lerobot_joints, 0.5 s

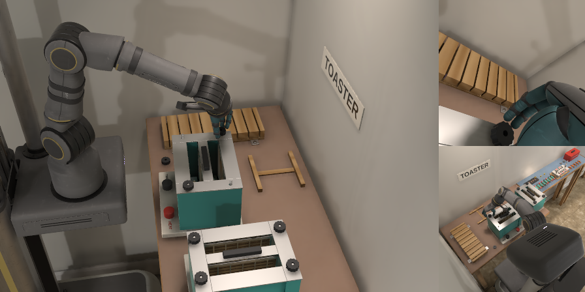R joints 39 5 24 109 38 62 -93, 442 -3 172, 0 -1 -100, 50 87 -1, 33, tips 13 16 104, 17 62 105, 4 62 105. Torso joints 530. Base. Camera 256 -1022 1009, 13 75 -65, 99 -17 0
{"j1.pos": 38.9, "j2.pos": 5.5, "j3.pos": 23.8, "j4.pos": 108.9, "j5.pos": 38.1, "j6.pos": 61.5, "j7.pos": -93.0, "grip.pos": 41, "thumb_x.pos": 12.9, "thumb_y.pos": 16.0, "thumb_z.pos": 104.5, "index_x.pos": 17.4, "index_y.pos": 61.6, "index_z.pos": 105.2, "middle_x.pos": 3.8, "middle_y.pos": 62.0, "middle_z.pos": 105.0, "t1.pos": 530.3, "forward.pos": 0.0, "left.pos": 0.0, "turn_left.pos": 0.0}

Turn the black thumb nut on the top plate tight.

{"j1.pos": 34.7, "j2.pos": 29.4, "j3.pos": 32.0, "j4.pos": 81.0, "j5.pos": 15.5, "j6.pos": 94.4, "j7.pos": -124.0, "grip.pos": 42, "thumb_x.pos": 12.4, "thumb_y.pos": 15.4, "thumb_z.pos": 104.5, "index_x.pos": 17.4, "index_y.pos": 61.7, "index_z.pos": 105.2, "middle_x.pos": 3.8, "middle_y.pos": 61.4, "middle_z.pos": 105.0, "t1.pos": 530.7, "forward.pos": -0.1, "left.pos": 0.0, "turn_left.pos": 0.0}
